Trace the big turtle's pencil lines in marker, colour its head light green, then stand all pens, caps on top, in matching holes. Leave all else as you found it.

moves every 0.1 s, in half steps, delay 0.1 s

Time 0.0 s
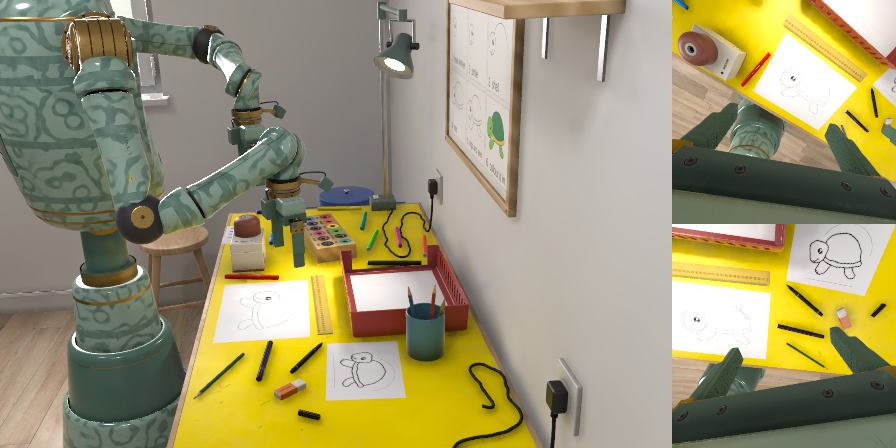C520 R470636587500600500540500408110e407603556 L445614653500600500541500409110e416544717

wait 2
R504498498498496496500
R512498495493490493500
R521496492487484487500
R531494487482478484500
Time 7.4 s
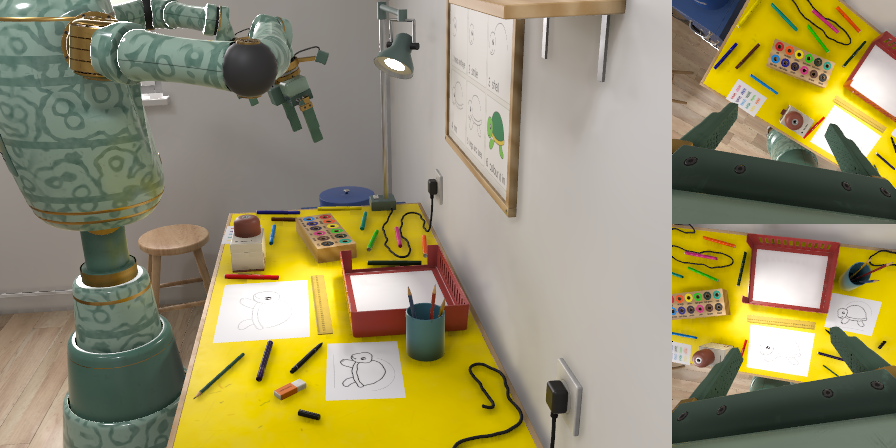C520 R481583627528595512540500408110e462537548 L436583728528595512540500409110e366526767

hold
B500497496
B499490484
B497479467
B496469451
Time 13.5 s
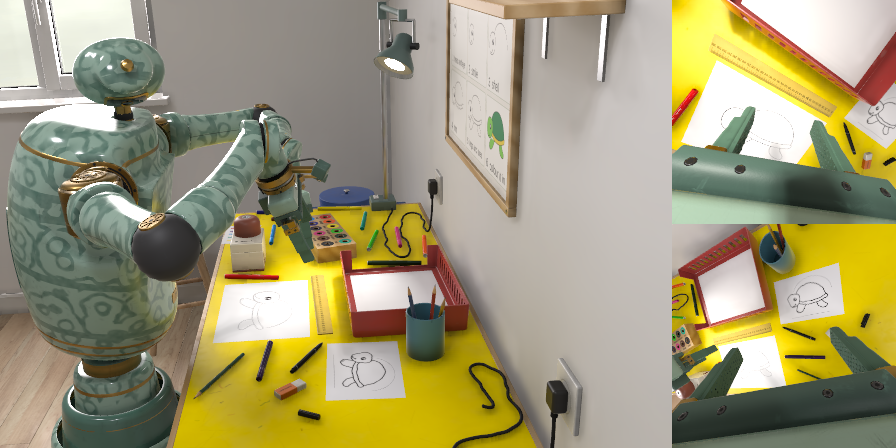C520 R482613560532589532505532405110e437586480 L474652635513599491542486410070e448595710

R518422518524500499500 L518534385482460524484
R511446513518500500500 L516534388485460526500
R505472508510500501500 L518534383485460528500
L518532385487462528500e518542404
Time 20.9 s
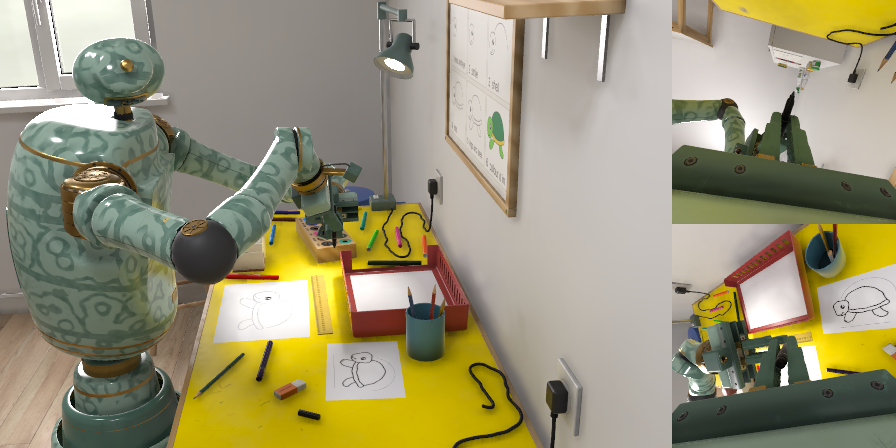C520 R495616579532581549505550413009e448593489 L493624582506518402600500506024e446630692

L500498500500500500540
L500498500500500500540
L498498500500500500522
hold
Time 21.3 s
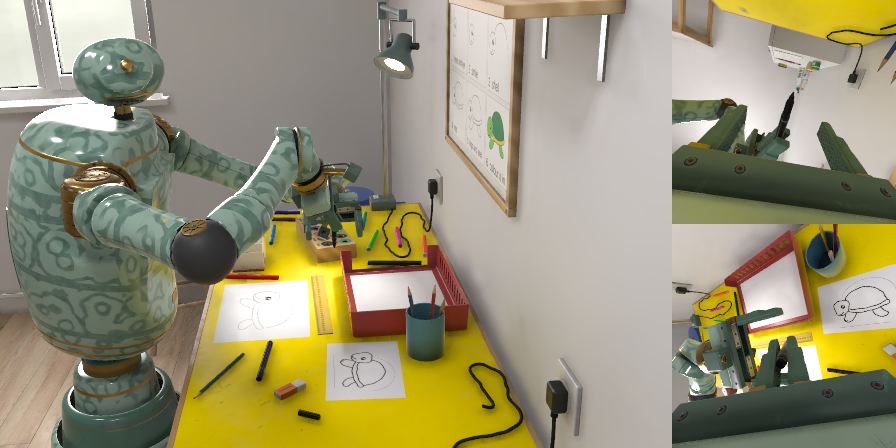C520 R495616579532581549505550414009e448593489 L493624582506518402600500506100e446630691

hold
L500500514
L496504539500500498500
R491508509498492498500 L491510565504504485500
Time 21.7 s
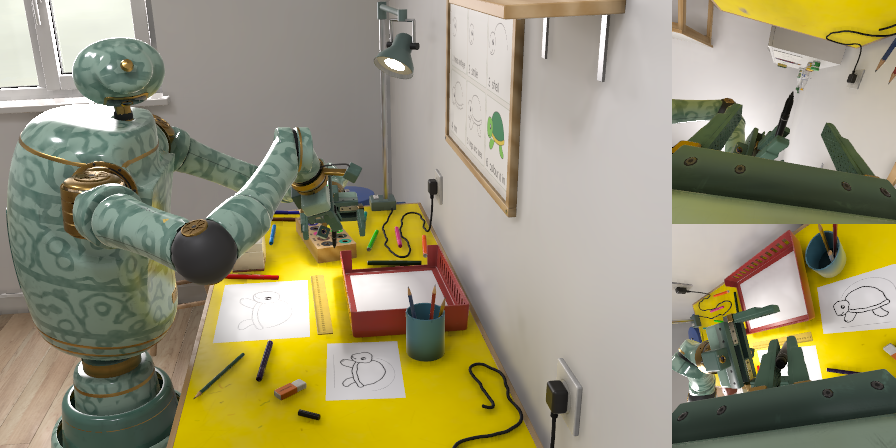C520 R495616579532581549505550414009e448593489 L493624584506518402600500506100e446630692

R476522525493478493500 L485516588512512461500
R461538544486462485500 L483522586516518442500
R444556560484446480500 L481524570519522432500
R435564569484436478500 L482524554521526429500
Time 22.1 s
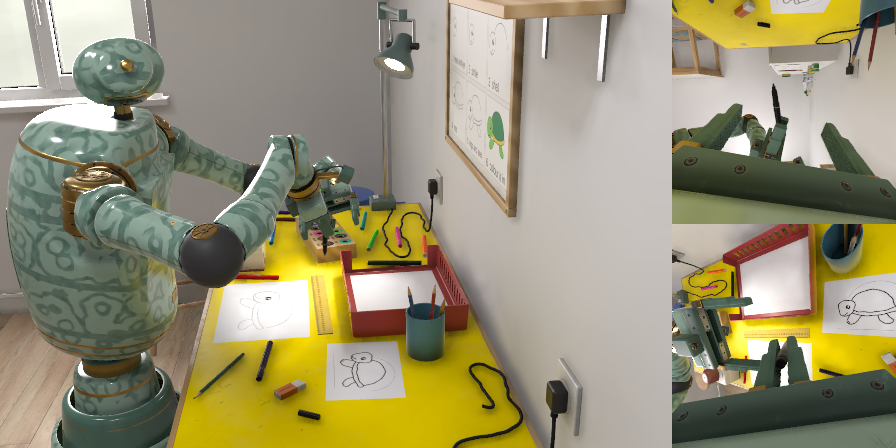C520 R489623586528582549527542414009e450595491 L490628602504525403595468496100e438631703

R431568572484432478500 L481524548522528427500
R429568574484432478500 L481524546520532427500
R430568576486432477500 L481526548519534430500
R433566572489434477500 L481524548519536432500
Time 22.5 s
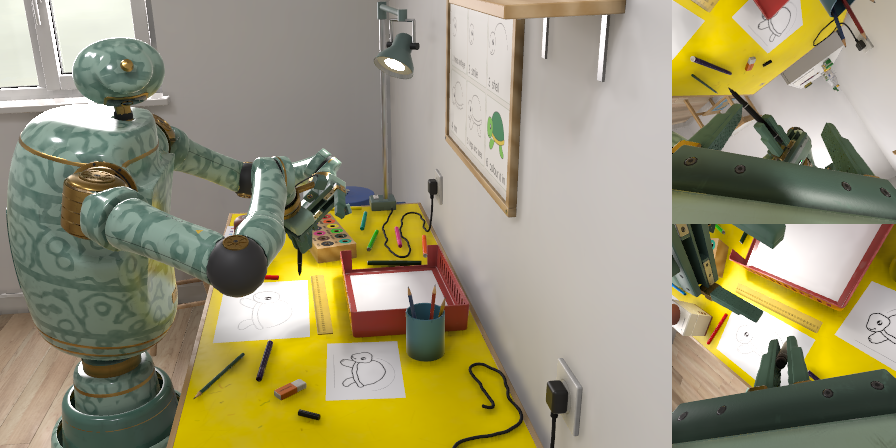C520 R474638602517585550573523436009e457604502 L486634613501539408561427470100e434632709

R437562567492438479500 L481522548519538434500
R446552556494446483500 L481524548517542434500
R460536540497462486500 L481524548517544436500
R475520525499476492500 L481524548517546436500e483504512
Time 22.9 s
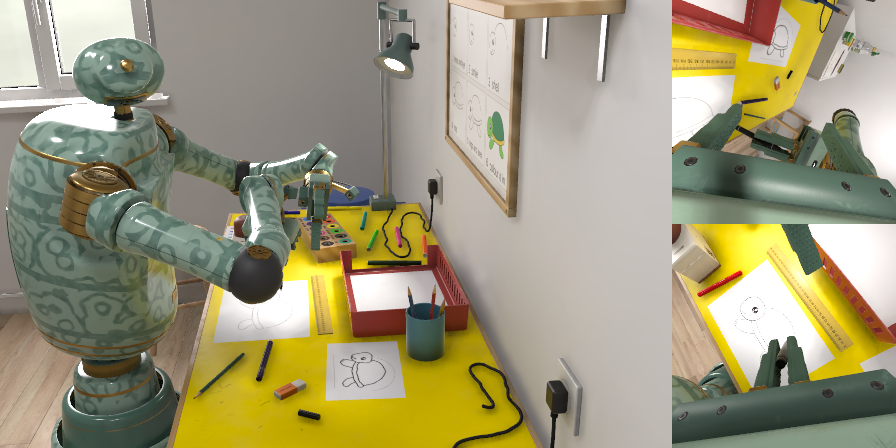C520 R462651616508587549596507473009e461614516 L482639624497551414506414449100e429631713

R489508509 L481524548515548438500
L483524546514550440500
L481522548514552442500
L481522548514554444500
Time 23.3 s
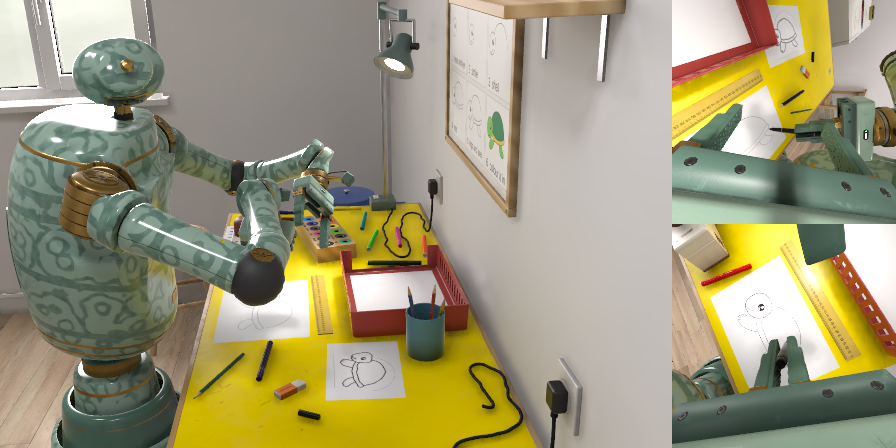C520 R460653618506587550598505480009e461617519 L478645634494563423448432448100e425632716

L481524550514556444500
L483524548512558446500
L481522548513560450500e485506506
L481522548511560455500
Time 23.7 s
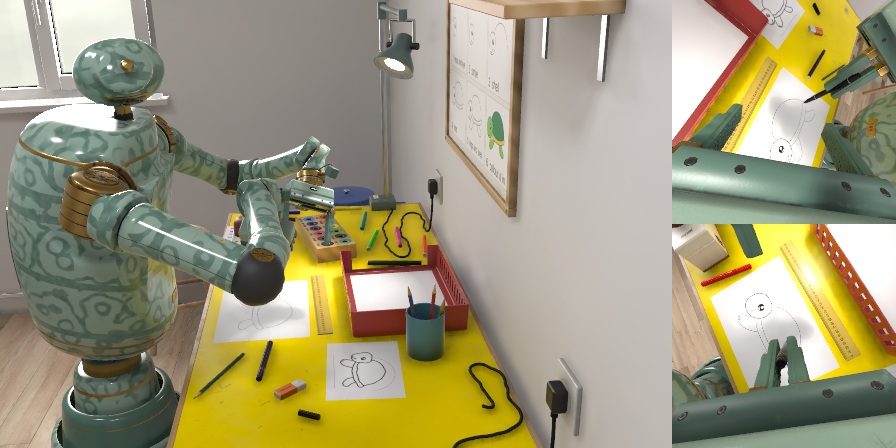C520 R460653618506587550598505480009e461617519 L474650646491573433409467475100e421632719

L483522544509558457500
L486516538508550465500
L489512527507538475500
L494508517504522485500
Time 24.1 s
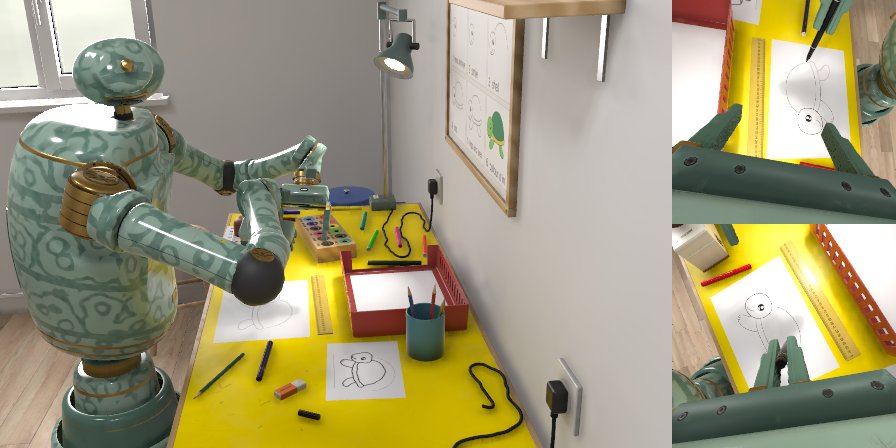C520 R460653618506587550598505479009e461617519 L471654655489581442401496514100e418633721

hold
L498500500500502500500
hold
L500498500
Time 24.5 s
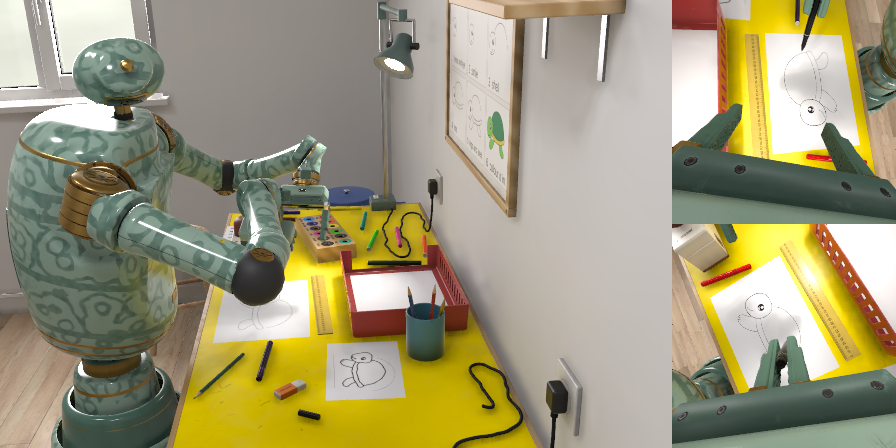C520 R460653618506587550598505479009e461617519 L470655656488582444402500520100e417633721

B495501500
B483502501
R496498500500500498500 B470504502
B463505502
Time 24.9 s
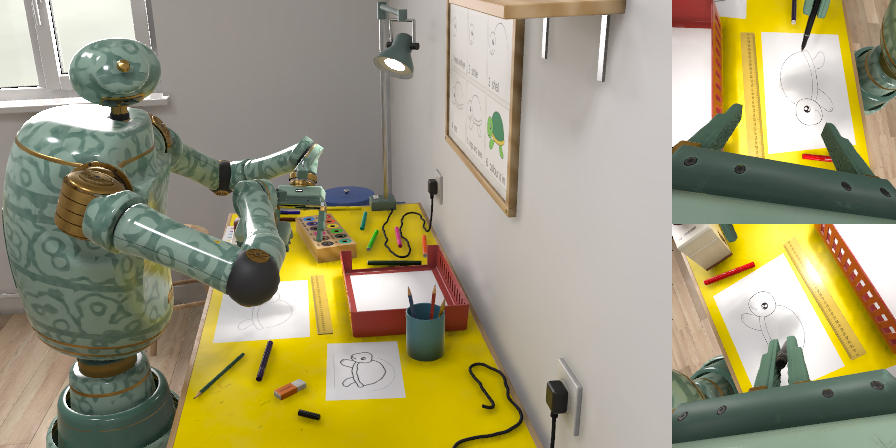C520 R456654618506587550598505480009e458617519 L466655657488582444402499520100e414633721

B467504501
R500500500 B481502501
hold
hold
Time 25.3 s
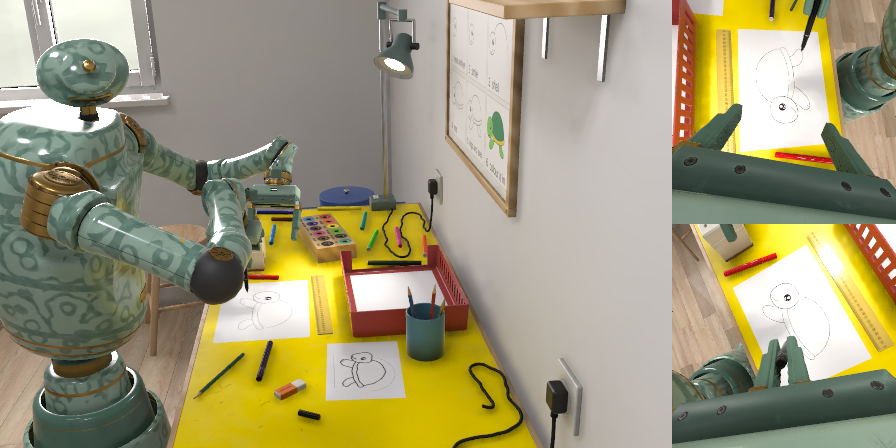C520 R443653619507587550598504480009e445617521 L453654658489582444402500519100e400633723

hold
hold
hold
hold
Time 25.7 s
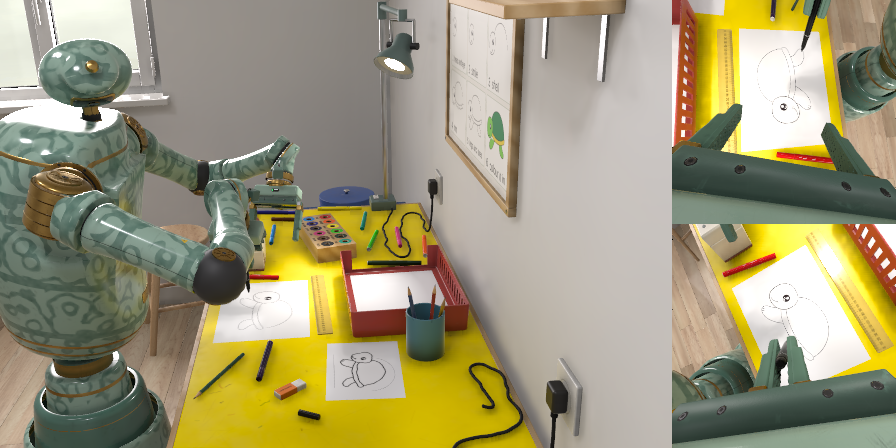C520 R443653620507587550598504480009e446617521 L454655658488582444402500520100e400633723

hold
hold
R500522498 L498528500
R502544498 L498560500
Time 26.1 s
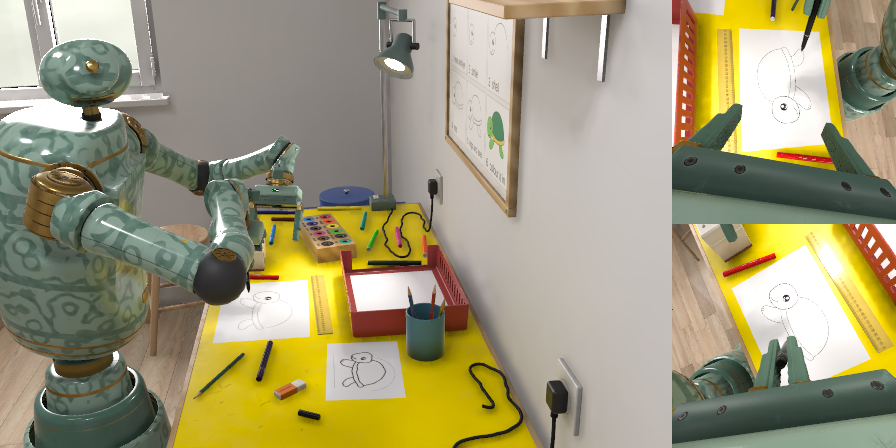C520 R444654620507586550598504480009e446617521 L454655658489582444402500520100e400633723

R502548500 L498590498
R500538500500500498500 L500604498e470556465
R498522498 L498598500e472552465
L498580498502500498500e479538470
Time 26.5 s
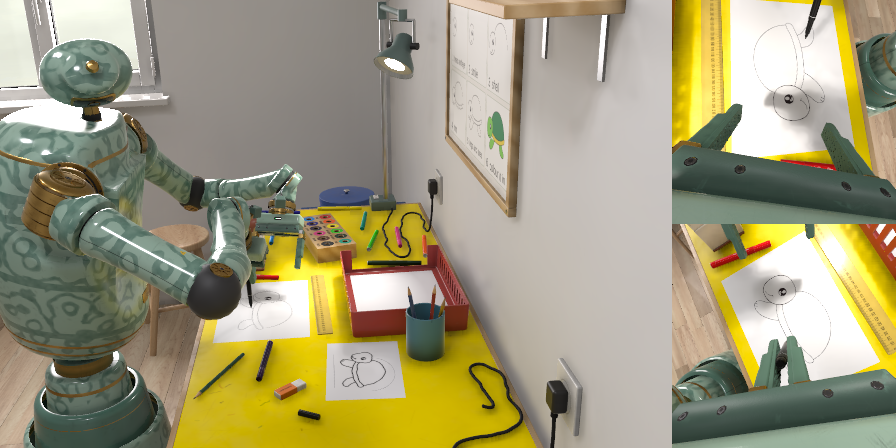C520 R444663619507587549598503480009e443623520 L454676658488582443402499520100e395642718

L498554498e486524479
L498532500e491516487
L500520500
L500516500
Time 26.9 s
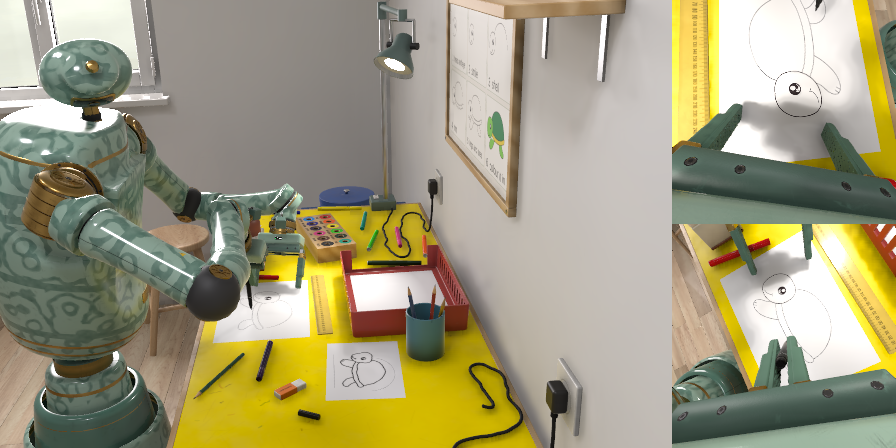C520 R444664619507587549598503480009e443623520 L454686658489582444402500520100e392648713

hold
L502502502500500500500
hold
hold
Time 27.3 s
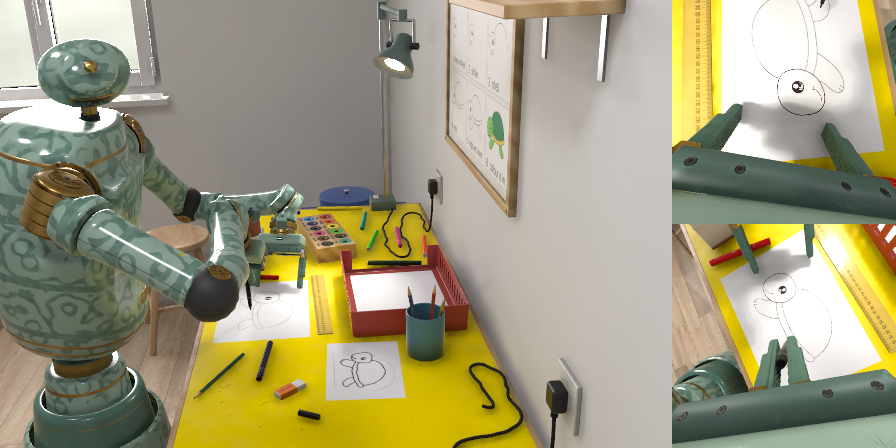C520 R443664619507587550598503480009e442624520 L454686658490583444402501519100e392648712

L500502502
hold
L502500502
L500494502
L498488500
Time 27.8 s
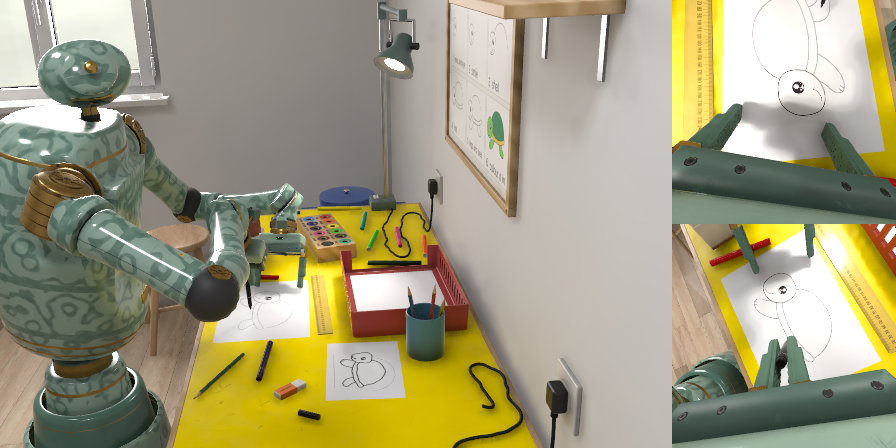C520 R444664619507587550598503480009e443624520 L455686658490583444402501519100e392648712

L496484500
L494488499
hold
L500500500
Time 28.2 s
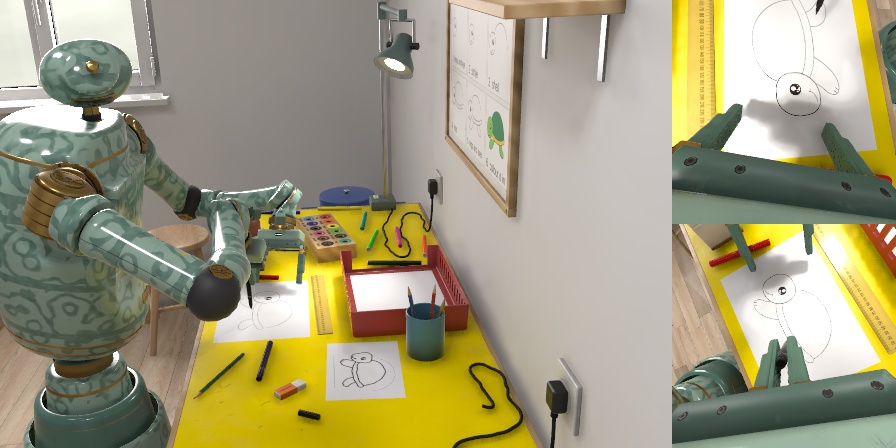C520 R444663619507587550598503480009e443623520 L454684658490583444402501519100e392647714

hold
hold
Le503488514
Le509466531
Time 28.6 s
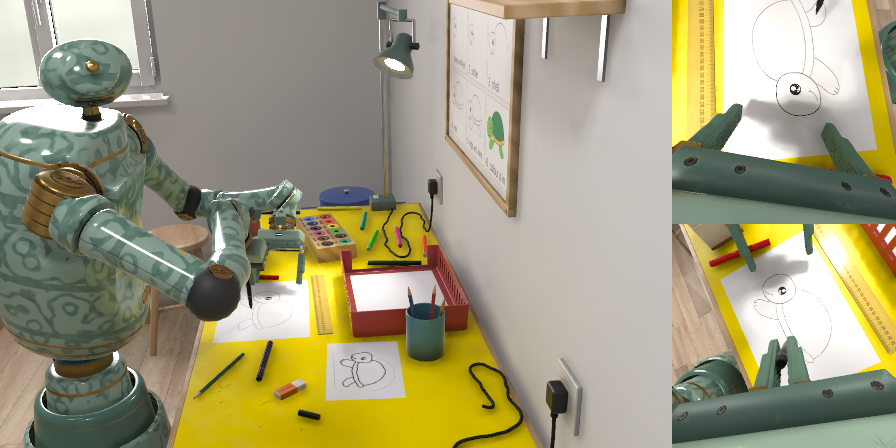C520 R444664619507587549598503480009e443623520 L454684658490582444402501519100e392647714

Le514452539
L498498500e516448538
Le516450535
Le517450530
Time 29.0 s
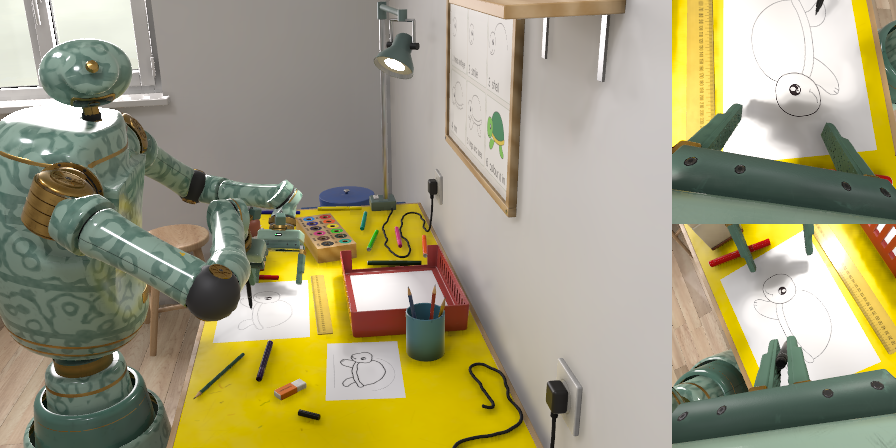C520 R444664619507587549598503480009e443623520 L454684658490583445402501519100e395638721

Le519450524
Le518452520
Le520454518
Le517462512
